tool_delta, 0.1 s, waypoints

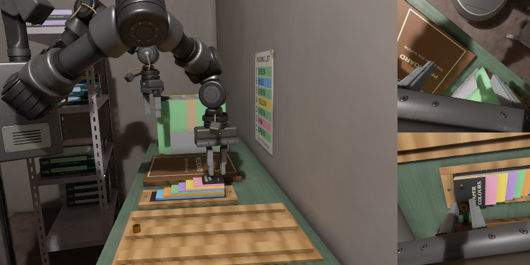R 39 277 836, 0 100 0, -99 0 -17, 22. L -176 157 1172, 0 100 0, -45 0 89, 110. Base. Camera 349, -1 20 98, 100 4 0

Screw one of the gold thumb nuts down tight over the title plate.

R500501500500500392500 L500501500 B500500500
